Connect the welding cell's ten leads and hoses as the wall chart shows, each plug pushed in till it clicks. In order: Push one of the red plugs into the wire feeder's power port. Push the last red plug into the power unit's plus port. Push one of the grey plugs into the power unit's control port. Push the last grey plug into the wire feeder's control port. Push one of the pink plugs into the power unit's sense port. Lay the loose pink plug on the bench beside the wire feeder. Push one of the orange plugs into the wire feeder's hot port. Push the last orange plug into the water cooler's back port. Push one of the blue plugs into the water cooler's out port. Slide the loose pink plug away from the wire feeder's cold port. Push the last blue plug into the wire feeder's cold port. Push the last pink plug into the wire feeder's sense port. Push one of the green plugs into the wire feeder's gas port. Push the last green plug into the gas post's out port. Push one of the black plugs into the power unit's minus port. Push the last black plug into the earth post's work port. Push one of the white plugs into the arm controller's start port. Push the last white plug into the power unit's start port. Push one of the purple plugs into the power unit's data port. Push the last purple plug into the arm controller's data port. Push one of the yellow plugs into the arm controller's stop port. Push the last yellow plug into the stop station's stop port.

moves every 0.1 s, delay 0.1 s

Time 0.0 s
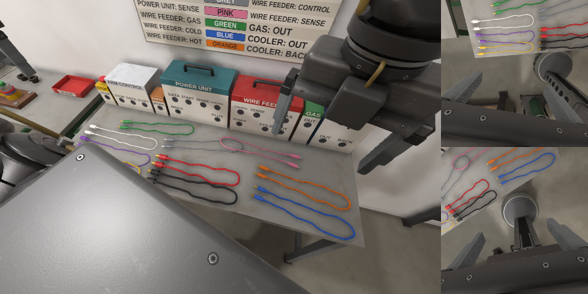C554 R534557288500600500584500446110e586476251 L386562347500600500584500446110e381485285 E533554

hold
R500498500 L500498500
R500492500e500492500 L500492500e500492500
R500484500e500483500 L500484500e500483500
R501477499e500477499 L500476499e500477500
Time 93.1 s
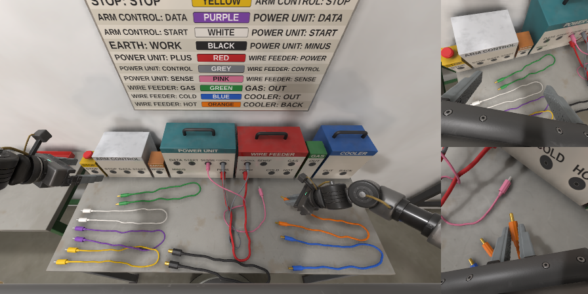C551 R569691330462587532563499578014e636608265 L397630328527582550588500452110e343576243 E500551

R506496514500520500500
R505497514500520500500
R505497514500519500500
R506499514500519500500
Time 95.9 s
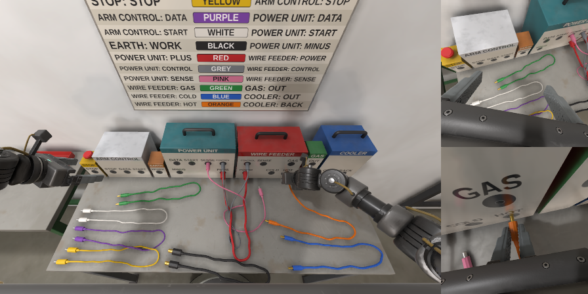C551 R576694358501587550600499499014e618620274 L396630329527582550588500452110e343576244 E500551

hold
R500500509
R500500515
R500500514
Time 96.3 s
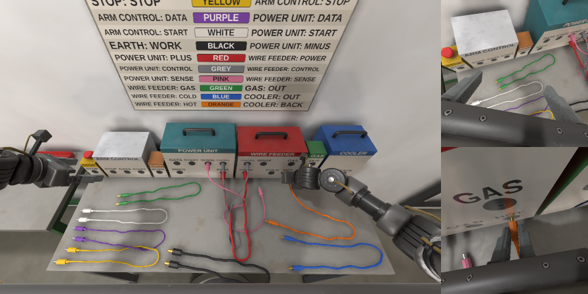C551 R576694360501587550600499500014e617621276 L396630329527582550588500452110e343576244 E500551

R500500512501501501500
hold
R500500508
hold
hold
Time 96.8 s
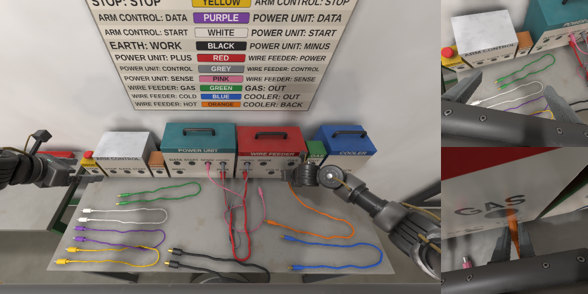C551 R576694362501587549600500499014e617621277 L396630329527582550588500452110e343576244 E500551

R500500504
R500500500501500501516
hold
R500500500501500500500
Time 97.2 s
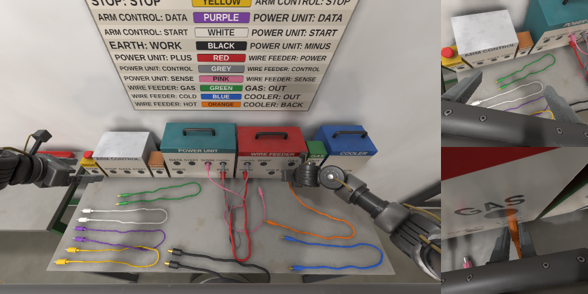C551 R576694360500587550600500499030e617620275 L396630328527582550588500452110e343576243 E500551

hold
R500498497
R501489492
R501480487 L501500501
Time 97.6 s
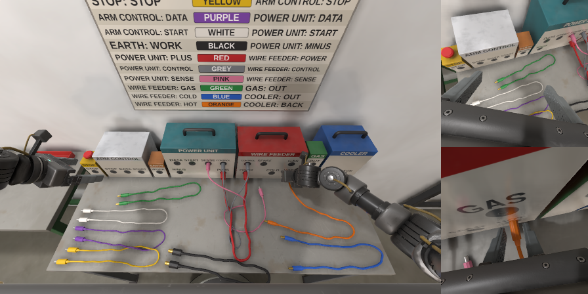C551 R576692359500586550600500499030e618620274 L397630328527582550588500452110e343576244 E500551

R498475482500496500500e517490492 L500500500
R495475478500491500500
R493479476500485500500
R491486475499482500496
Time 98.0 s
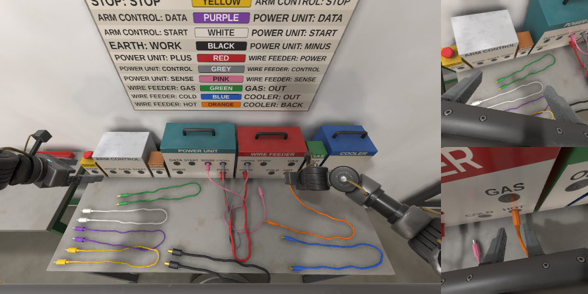C551 R575683352496586551600500507030e624617272 L396630328527582550588500452110e343576243 E500551

R489491476499480500500
R488494476500480500500
R489497476500480500500
R488499476500480500500
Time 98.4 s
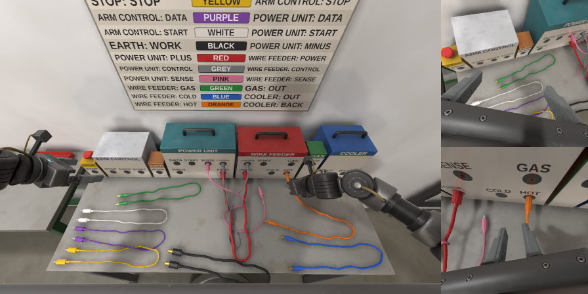C551 R570680342483586547594500535026e630613267 L396630328527582550588500452110e343576243 E500551

R488500477500480501500
R488502477500480501500
R488504477499481500500
R488505477499481500500
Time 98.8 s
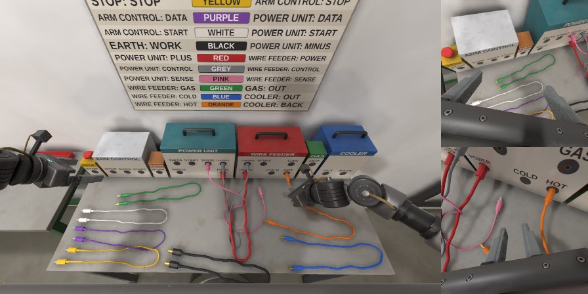C551 R565680332470586541580500560026e635610264 L396630328527582550588500452110e343576243 E500551

R488505478500480500500
R488507477500480500500
R488508477500481500500
R488509477500481500500
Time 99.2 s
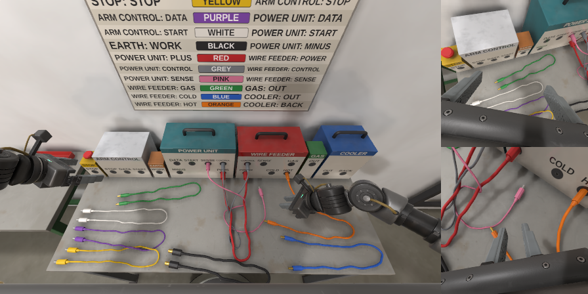C551 R560683323460586530560500580026e636609263 L396630328527582550588500452110e343576243 E500551

R487511477500480500500
R487513478500480500500
R490515481499482500500
R493515486499486500500
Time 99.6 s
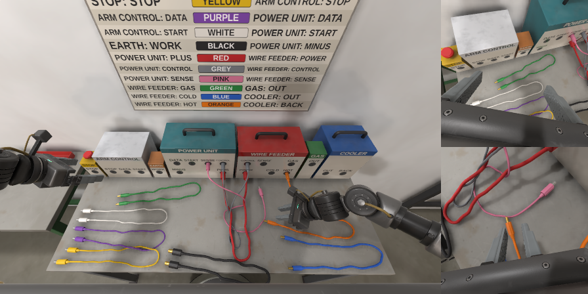C551 R555688313453587517533500594026e634611263 L396630328527582550588500452110e343576243 E500551

R496510492500492501500
hold
R501501500500499500500
R500500500
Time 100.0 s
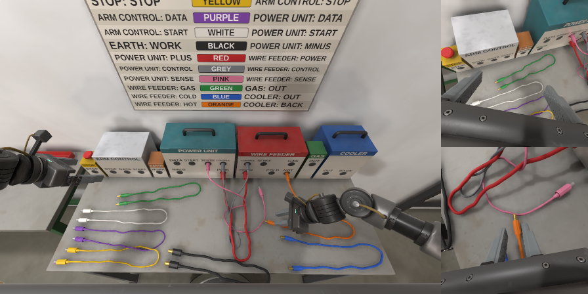C551 R554691311451586513526500597026e633612263 L396630328527582550588500452110e343576243 E500551

hold
R499502500
R496513502500502499500
R492525503
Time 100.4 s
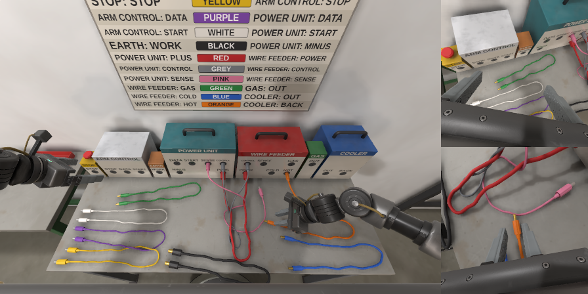C551 R554692311451586513526500597026e633612263 L396630328527582550588500452110e343576243 E500551

R493527502500502500500
R497521500500501500500
R500515499
R501511500
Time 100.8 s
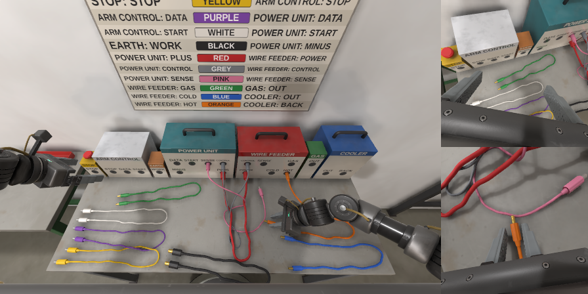C551 R551702311452587514528500596026e627618263 L396630328527582550588500452110e343576243 E500551

R500507500
R500504500
hold
hold
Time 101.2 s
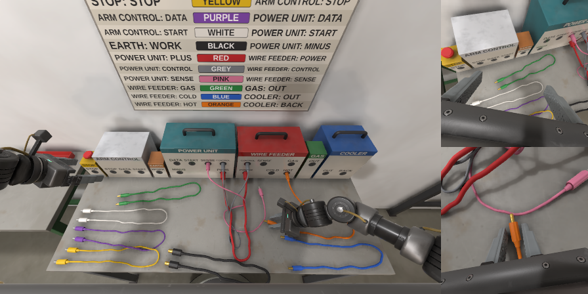C551 R551704311452587514528500596026e627619263 L396630328527582550588500452110e343576243 E500551

R500500500500500500474
hold
hold
hold
hold
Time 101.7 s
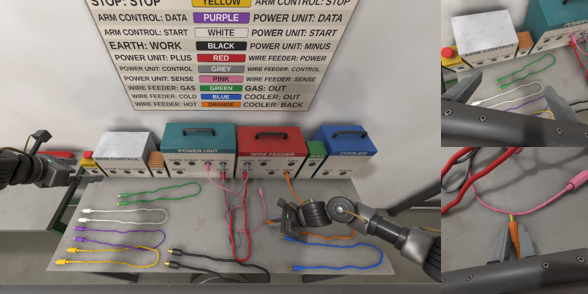C551 R551705311452587514528500596014e627619263 L396630328527582550588500452110e343576243 E500551

hold
R500499500
R501493500
R503487501
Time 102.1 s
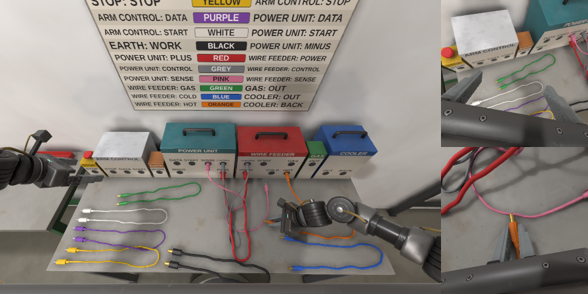C551 R551704311452587514528500596014e627619263 L396630328527582550588500452110e343576243 E500551

R508481503500503500500
R515478505500506500500
R526476508500511500500
R536476512500515500500e525476491
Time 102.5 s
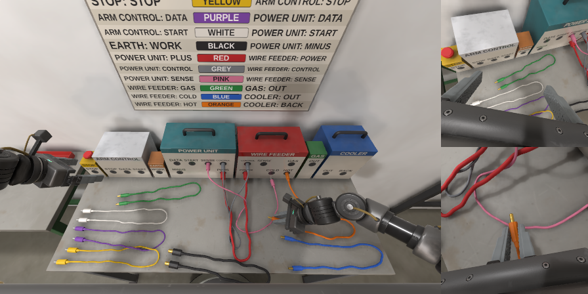C551 R556696313453587517534500594014e631615262 L396630328527582550588500452110e343576243 E500551

R543480514500517500500
R546484516500518500500
R547488516500519500500
R547490516500520500500
